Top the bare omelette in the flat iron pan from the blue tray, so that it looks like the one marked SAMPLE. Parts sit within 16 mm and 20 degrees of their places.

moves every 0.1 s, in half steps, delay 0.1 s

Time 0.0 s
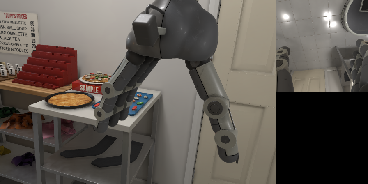C516 R514531320500600500412500547152t500408676i530590678m500590678r470590678e444421376

hold
B504500501
B516500505
B530500510
B543501515
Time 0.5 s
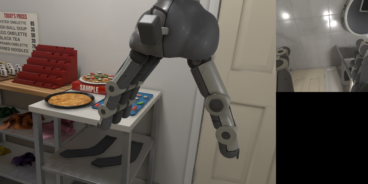C516 R516531325500600501411500547152t500408676i530590678m500590678r470590678e445421379

B552501518
B557501517
B556501517
B551501517
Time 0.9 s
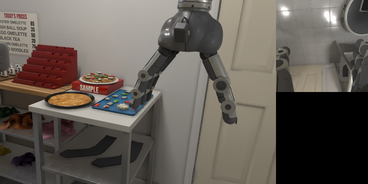C516 R529531355500600500409500542152t500408676i530590678m500590678r470590678e454421403

B542501514
B531500509
B516500504
hold
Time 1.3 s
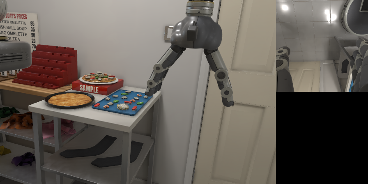C516 R536531376500600500408500538152t500408676i530590678m500590678r470590678e460421424

hold
hold
hold
hold
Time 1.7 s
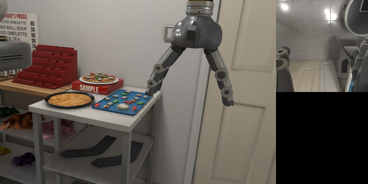C516 R536531376500600500408500538152t500408676i530590678m500590678r470590678e461421425

hold
hold
hold
hold
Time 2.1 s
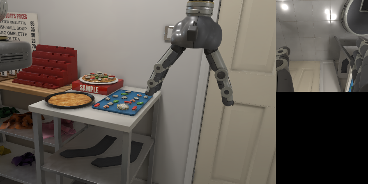C516 R536531376500600500408500538152t500408676i530590678m500590678r470590678e461421425

Ri500507497r500507497
Ri500517491r500517491
Ri500523487r500523487
Ri500523486r500523486
Ri500516489r500516489
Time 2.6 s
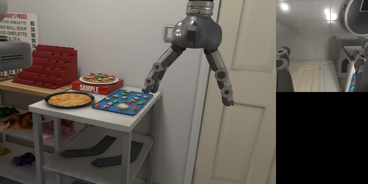C516 R536531376500600500408500538152t500408676i530604671m500590678r470604671e461421425

Ri500512491r500512491
Ri500508493r500508493
hold
R499500503500498500500t500505500m500495500
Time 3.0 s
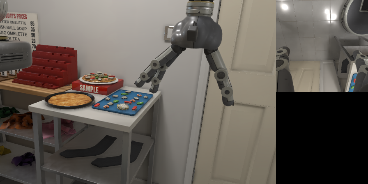C516 R536531376500600500408500538152t500407676i530622659m500590678r470622659e461421425

R496500512500490500500t500512500m500488500
R492500524500482500500
R487502542501474502500t500510499m500490499
R484504559499468503500t500508499m500490499
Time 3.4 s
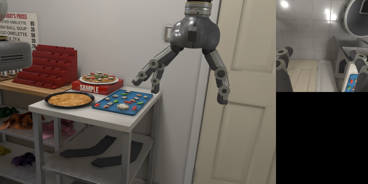C516 R536531378500600500406500533144t500415677i530624657m500582679r470624657e459420426

R480508571499466503500t500507500m500489500
R478510582501464502500t500507500m500488500
R477510585501464502500t500507500m500487500
R476512583499464503500t500507500m500488500
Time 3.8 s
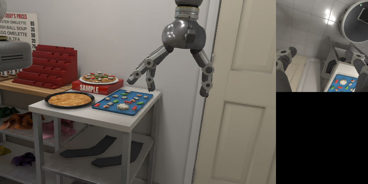C516 R532533392499600500400499509122t500424676i530624657m500569678r470624657e454416431

R476514583499464503500t500508500m500488500
R476516583499466503500t500508500m500488500
R478516582499466503500t500509500m500488497e482490519
R476516583499464503500t500509500m500488492
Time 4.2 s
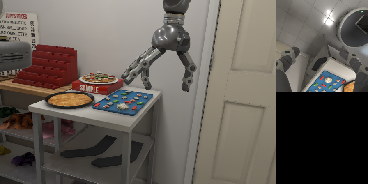C516 R526536413497600499403497478097t500433676i530624657m500553678r470624657e449413437

R476518583499464503500t500510500m500488487
R476520583499466503500t500510500m500488485
R476520583499466503500t500510499m500489489
R478520582501464502500t500509498m500497494
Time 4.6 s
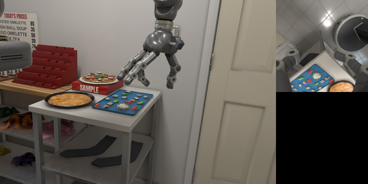C516 R521540429496600497411495455074t500442676i530624657m500539668r470624657e445412443

R476522583501464502500t500511491m500498498
R476522583498466501500t500512487m500498500
R476522583498466501500t500513484
R476524583498464501500t500512488
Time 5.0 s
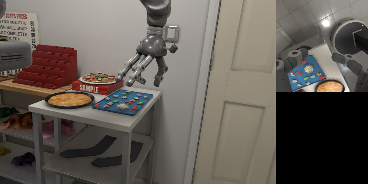C516 R515545450495600495429493430052t500456670i530624657m500532660r470624657e442413449

R478526582498464501500t500505499i500499501m500496499r500499501
R478526582498466501500t500504502i500497503m500487494r500497503e498514526
R476526583500466500500t500497501i500501500m500500499r500501500e498516526
R476526583500464500500t500500497m500503501
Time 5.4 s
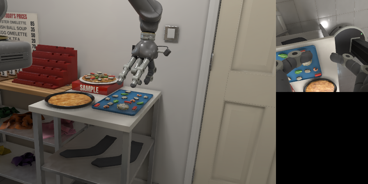C516 R510551468496600492451491413037t500466661i530624657m500526659r470624657e441416456

R476526583498464501500t500500497
R477528585498466501500t500502498
R477530585500466500500t500502499
R476530583500464500500
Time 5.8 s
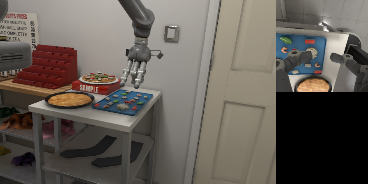C516 R505556485497600490474490404039t500466658i530625656m500529660r470625656e440421465

R476528583500464500500
R476530583499464498500
R476532583497466499500
R476532583497466499500
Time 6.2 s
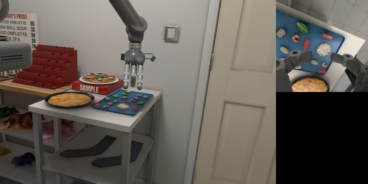C516 R500564506500599489504489401038t500468658i530625656m500529660r470625656e438428474

R476532583500464500500e498538533
R476530580500464500500e498538530
R480528571499466498500e493536529
R481526563501466497500
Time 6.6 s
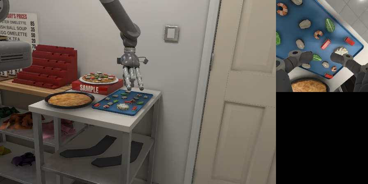C516 R495570522503599487528487405038t500468658i530625656m500529660r470625656e437438482

R485518546502472499500
R493510526500482500500
R496504512500490500500
hold
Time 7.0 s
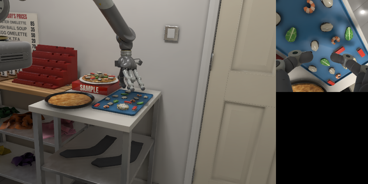C516 R491575535507599488550486415038t500468658i530625656m500529660r470625656e436443486

hold
hold
R493514504
R486528512500498500500
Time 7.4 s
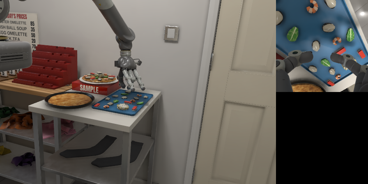C516 R491575535507599488552486416038t500468658i530625656m500529660r470625656e436444487

R489534509
R498530504
R501524497
R500516500
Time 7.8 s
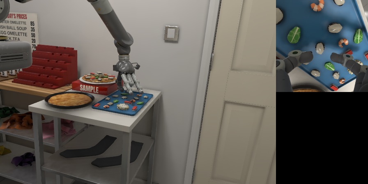C516 R489582537507599488552486416038t500468658i530625656m500529660r470625656e436448489

R500510500
hold
hold
hold
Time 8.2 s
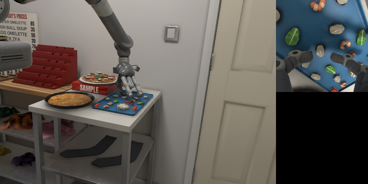C516 R489584537507599488552486416038t500468658i530625656m500529660r470625656e436450490

hold
R500504500502504499500
R500508500502506499500
R499510498500504500500
R500510500
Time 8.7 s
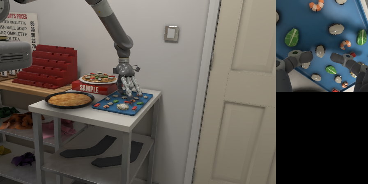C516 R489585537507599489551486415038t500468658i530625656m500529660r470625656e436450490

R500510500
R500508500
R500508500
R500506500
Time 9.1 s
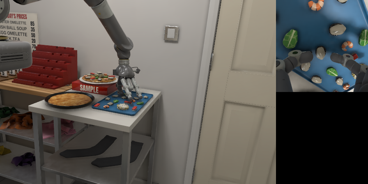C516 R489587537507599488550486414038t500468658i530625656m500529660r470625656e436452490

R500506500
R500504500
R500506500
R500506500
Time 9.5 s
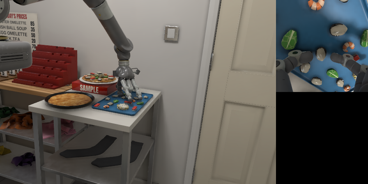C516 R489589537507599488550486414038t500468658i530625656m500529660r470625656e437453491

R500504500
R500506500
R500508500t500500501
R501510497
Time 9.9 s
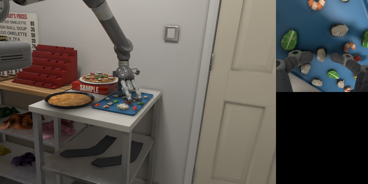C516 R489589537507599489550487414037t500469657i530625656m500529660r470625656e437453491

R500500500
Rt500499502
Rt500499502
hold
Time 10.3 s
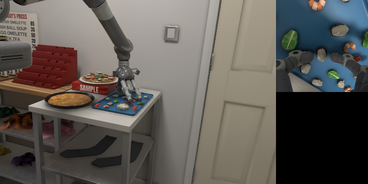C516 R489589537507599489550487414037t500469657i530625656m500529660r470625656e437453491

hold
Rt500498502
R501502497t500504501m500495500
Rt500504500
R501502494t500505500
Rm500495500
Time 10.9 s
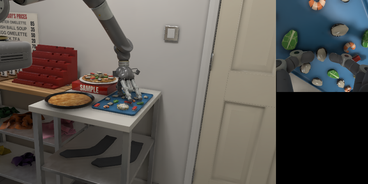C516 R489589537507599489550487414032t500471658i530625656m500526660r470625656e437453491

R501500497t500503500m500495501
Rt500503500
Rt500503500m500495500
Rt500504500m500494500
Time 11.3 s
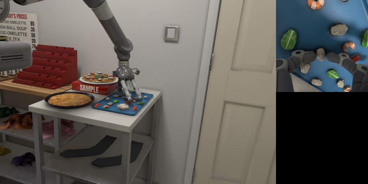C516 R489589536507599488550486414023t500474658i530625656m500521661r470625656e437453490

Rt500504500
Rt500500499m500499500
Rt500501498i500498502m500498498r500498502
Ri500496504r500496504
Rt500502499i500495505m500496498r500495505
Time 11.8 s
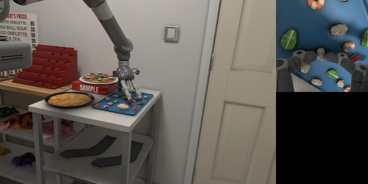C516 R489589536507599488550486414019t500476658i530625657m500518661r470625657e437453491

Ri500495504r500495504
hold
hold
R500496500i500501499r500501499
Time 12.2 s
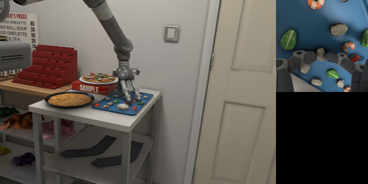C516 R489589536507599488550486414018t500476658i530618663m500517660r470618663e437453491

R497492499500502500500
R486484493500510500500
R473478484500518500500
R456474474500526500500
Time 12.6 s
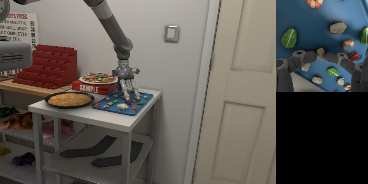C516 R488587536507599488547486413018t500476658i530614666m500517660r470614666e436451490

R440474463500532500500
R427478455500536500500
R418482451498536501500
R416486450498534501500
